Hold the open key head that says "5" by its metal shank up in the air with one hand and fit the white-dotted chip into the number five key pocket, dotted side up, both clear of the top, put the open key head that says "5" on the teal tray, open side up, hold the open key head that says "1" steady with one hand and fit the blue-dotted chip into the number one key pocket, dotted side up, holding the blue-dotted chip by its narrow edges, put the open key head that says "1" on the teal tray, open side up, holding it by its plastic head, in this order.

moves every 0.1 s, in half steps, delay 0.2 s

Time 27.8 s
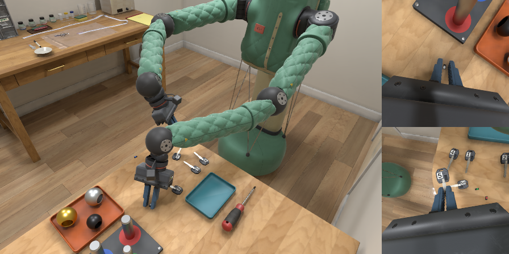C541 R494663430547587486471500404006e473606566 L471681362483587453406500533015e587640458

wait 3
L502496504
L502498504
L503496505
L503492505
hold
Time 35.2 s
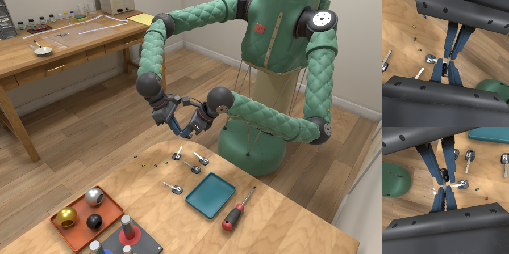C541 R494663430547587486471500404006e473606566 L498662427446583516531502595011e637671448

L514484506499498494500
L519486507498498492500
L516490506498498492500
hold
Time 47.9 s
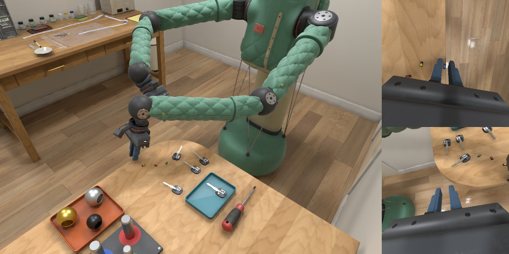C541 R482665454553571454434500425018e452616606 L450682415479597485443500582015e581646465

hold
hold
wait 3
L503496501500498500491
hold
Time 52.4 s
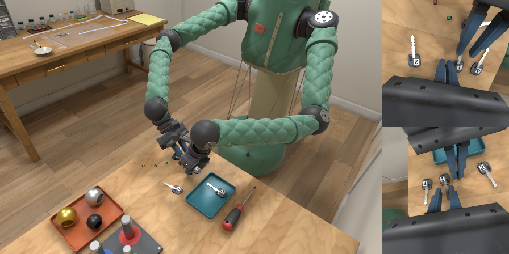C541 R503676407554571454435500424018e480622559 L503678395480597516565501576005e625650442

R501516502
R502520504
R501514502
R501508502
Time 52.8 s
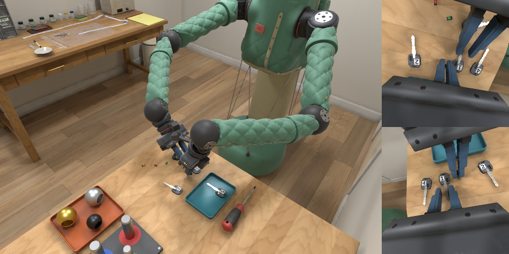C541 R503678407554571454435500424018e481624559 L503678395480597516565501576005e625650442

hold
R500496504
R500494504500500500482
hold
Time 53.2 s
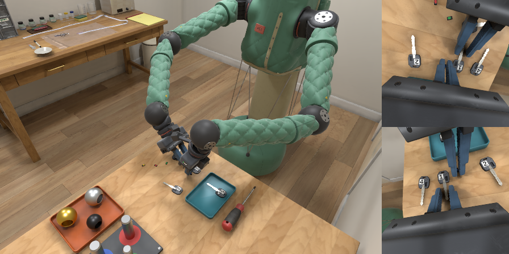C541 R503680406554571454435500424018e481625559 L503678395480597516565501576005e625650442

hold
hold
hold
hold
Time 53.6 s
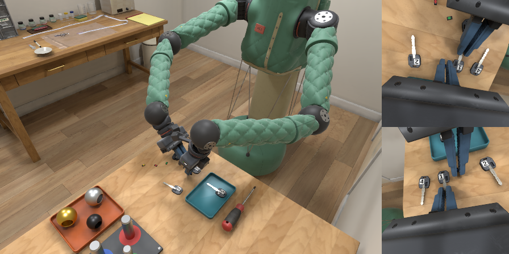C541 R503680407554571454435500424006e481625559 L503678395480597516565501576005e625650442

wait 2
L505498515
L509500527499500498500
L511500532496500497500
L511500532496502497500
L508504525
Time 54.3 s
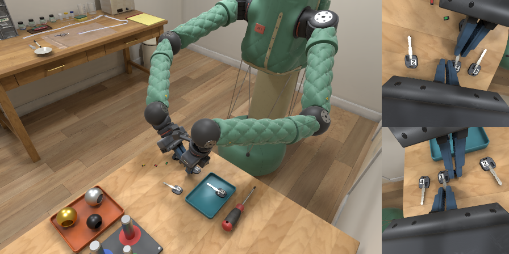C541 R503680407554571454435500424006e481625559 L504678397481597516565501576005e627652442

L502506514
L501502506
hold
hold
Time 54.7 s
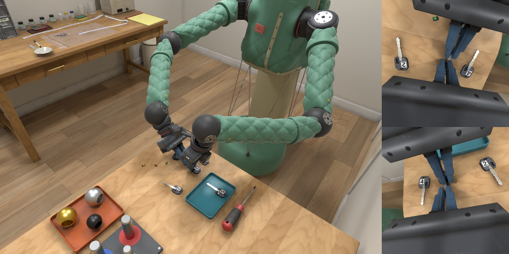C541 R503680407554571454435500424006e481625559 L505680402482597514566501575005e629654442

hold
hold
L501496502
L503496501
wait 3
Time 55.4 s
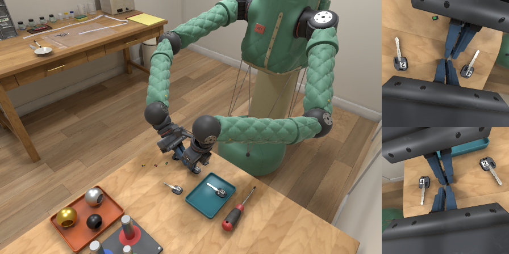C541 R503680407554571454435500424006e481625559 L506680402482597514566501575005e630654442

hold
L499498503498500501500
hold
L502500504
L502498504500496500500
L502500504500494500500
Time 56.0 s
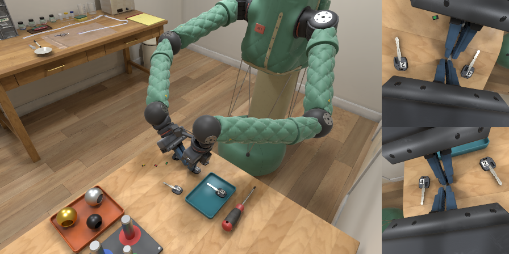C541 R503680407554571454435500424006e481625559 L505680402482597514566502575005e630654442

L499500503
hold
L499498503499506498500
L502498504499512498500
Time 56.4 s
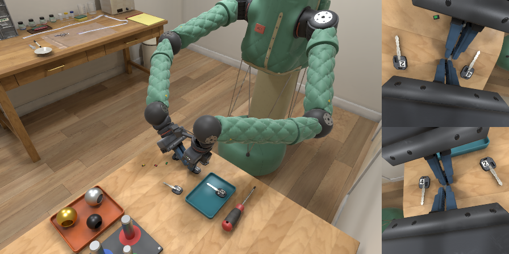C541 R503680407554571454435500424006e481625559 L505681402481597513564502577005e630655442

L502498504500510500500
L501498502
L499498503500498500500
L499498503500494500500
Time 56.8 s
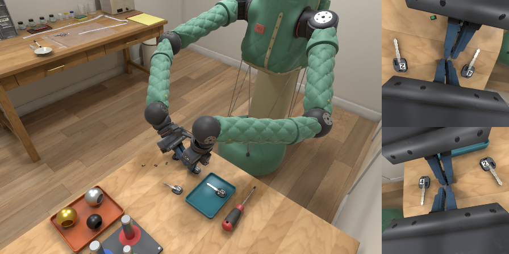C541 R503680407554571454435500424006e481625559 L506681402482597514569502573005e630654442

hold
L499498503500498500500
hold
hold
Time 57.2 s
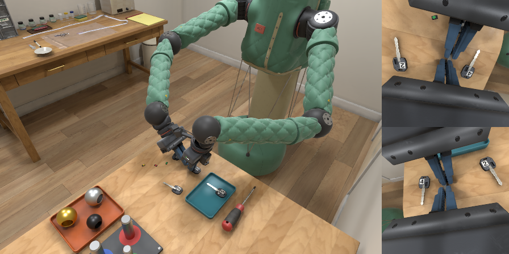C541 R503680407554571454435500424006e481625559 L505681402482597514567501575005e630655442

L500498504500500500510
L500496504500500500506
hold
hold
L503494501498500501528
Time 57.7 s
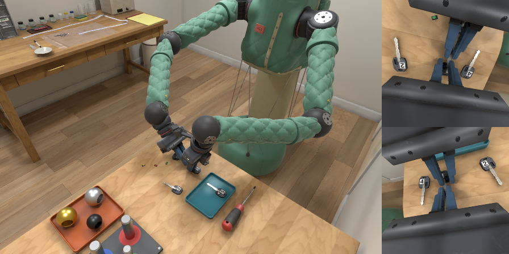C541 R503680407554571454435500424006e481625559 L505681402483597514567501575012e629655442

L509486500499500503500
L515482499502500504500
L520486499
L517492498501500502500
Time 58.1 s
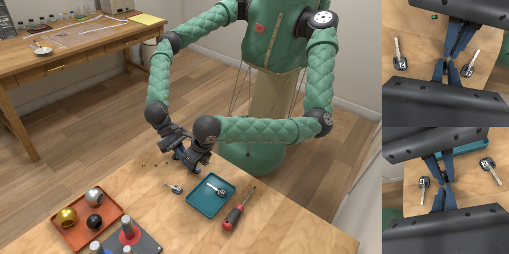C541 R503680407554571454435500424006e481625559 L506680402482597514567502575022e630655442

L509494500501500502500
hold
hold
hold
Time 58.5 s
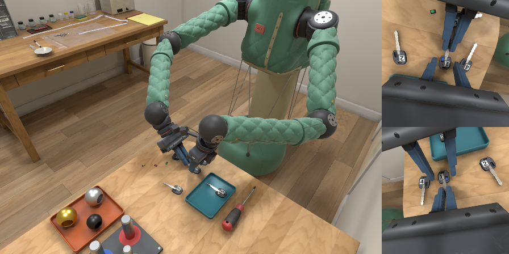C541 R503680407554571454435500424006e481625559 L509678401480597515567502575039e634655441

L500504504
L498510505
L497512504503498501500
L499508503
L501504502500500500500
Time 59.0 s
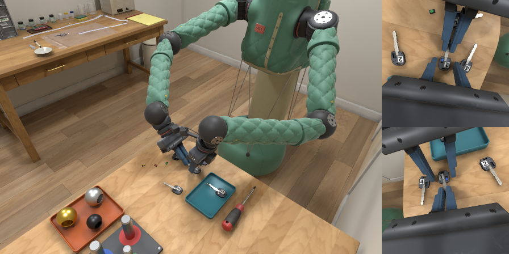C541 R503680407554571454435500424006e481625559 L509680401480597515567502575039e634656441

hold
hold
L502496504500500500482
hold
hold
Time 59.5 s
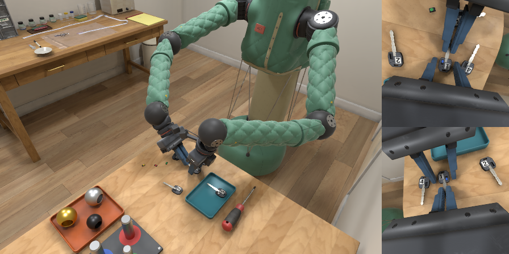C541 R503680407554571454435500424006e481625559 L509682401480597516566502575039e634657442

L499496503
hold
hold
R502496504500500500510 L499496503500500500490
R502496504500500500509
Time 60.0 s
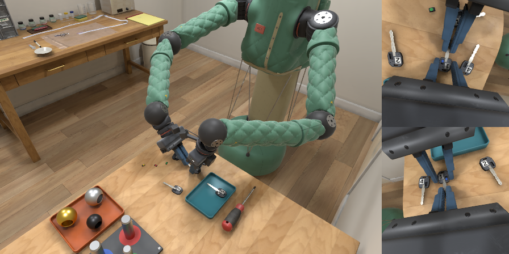C541 R503680407554571454435500424006e481625559 L509682401480597516566501575029e634657442

hold
R499496503
R495490509
R489482523
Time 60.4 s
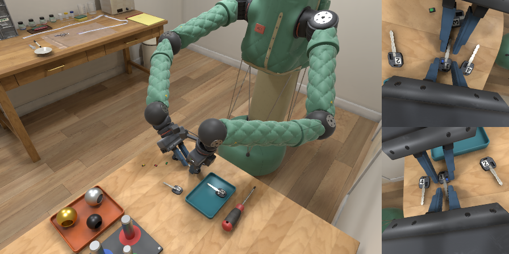C541 R503680407554571454435501424015e481625559 L509682401480597516566501575029e633657442

R480468541
R474456561
R473446577e453478558 L504486498
R476440589 L507472488
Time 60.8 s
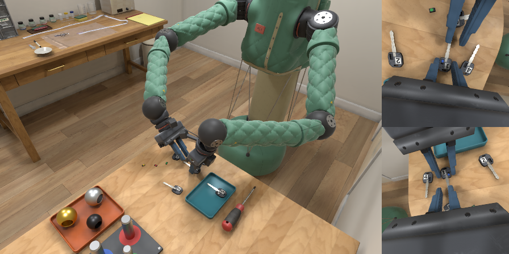C541 R500676412554571454435500424015e477623563 L509682401480597516566501575029e633657442

R485440589500500500540 L512460465
R489446588500500500540 L521458439500498500500
R492454575500500500540 L529466417
R493464559500498500540 L534478404500498500500
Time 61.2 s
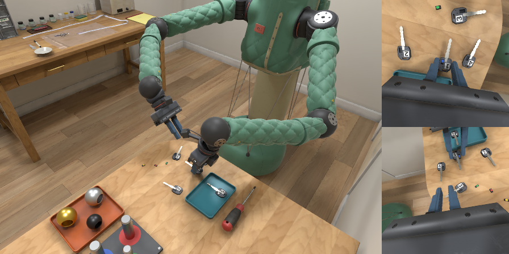C541 R496665430553571453434500425019e464616581 L511676396480597516566501575029e633654441

R497476535 L533490402502498499500
R499490516 L532492400e458444496
L528498420499498498500
L519508453
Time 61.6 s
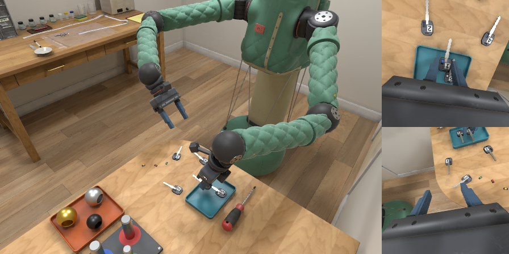C541 R494659440553571453435499424070e457612593 L517673375480596518565500576029e631646438

R500496504 L508514480
L502506495
hold
hold
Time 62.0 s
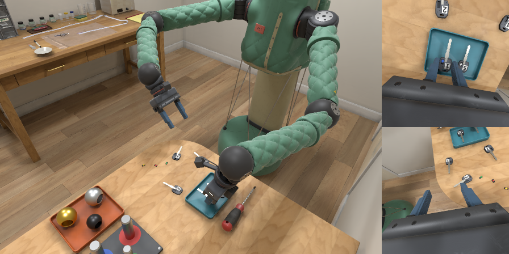C541 R494659440553571454435500424070e457612593 L520675365480597517565500576029e628640437

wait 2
L502510504501500502500
L502524504501502502500
L502526504
L500516504
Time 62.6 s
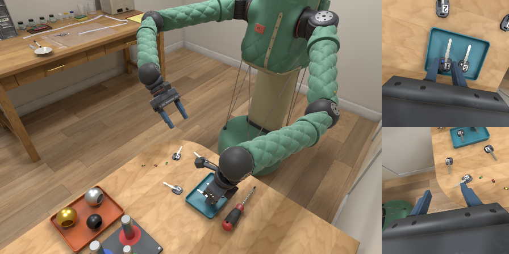C541 R494659440554571454435500424070e457612593 L521676365480596517565500576029e629640437

L500506504
L500498504500500500510
L501498502500500500507
hold
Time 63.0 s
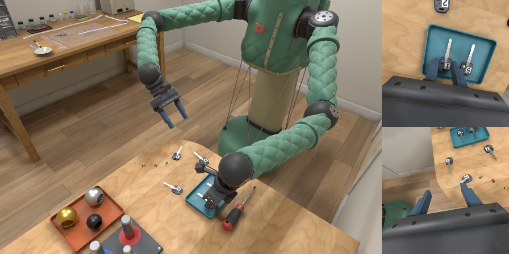C541 R494659440554571454435500424070e457612593 L521681365480596518565500576029e629643438

hold
L500496504
hold
hold
hold
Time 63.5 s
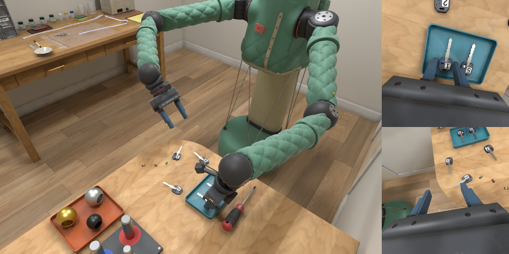C541 R494659440554571454435500424070e457612593 L521681365480596518565500576036e628643438

L502480504
L503464505
L511444510
L524432517501500502534
L540422523
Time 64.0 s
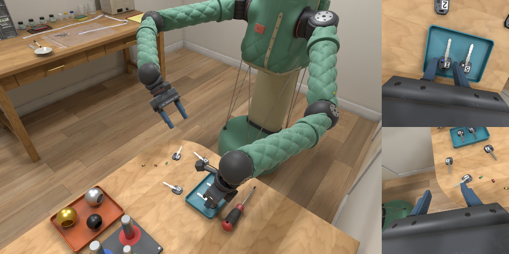C541 R494659440554571454435500424070e457612593 L521678365480596518565500576036e629641438

L550422529500500500500
R501496502 L548428530
L544434527e527488491
L535450523e516486492
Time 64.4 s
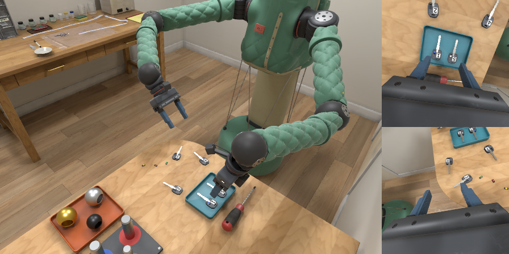C541 R494659440553571454435500424070e457612593 L528663370479596517565500576070e638641435

L524464517
R500498504 L511480510
hold
hold
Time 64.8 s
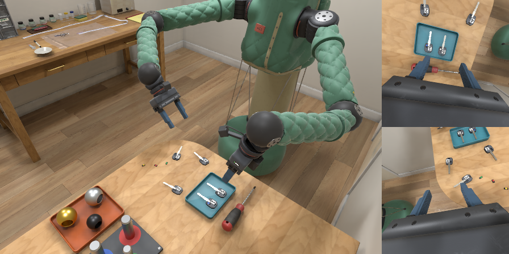C541 R494659440553571454435500424070e457612593 L535653374479596517565500576070e647639433

hold
hold
hold
R499496503
L500496504
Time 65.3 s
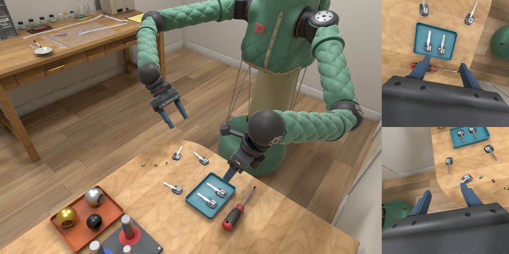C541 R494659440554571454435500424070e457612593 L536652374479596518565500576070e647639433

hold
hold
hold
hold
hold
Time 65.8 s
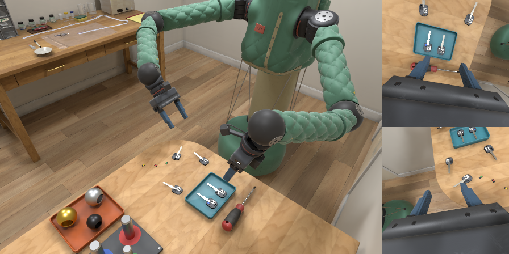C541 R494659440554571454435500424070e457612593 L536652374479596518565500576070e647639433

hold
hold
hold
hold
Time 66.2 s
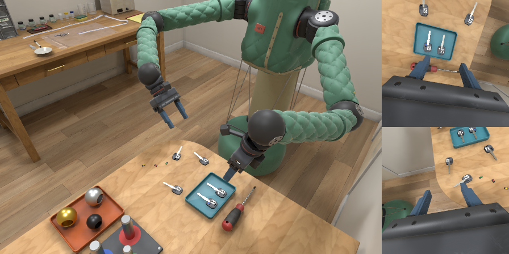C541 R494659440554571454435500424070e457612593 L536652374479596518565500576070e647639433

done
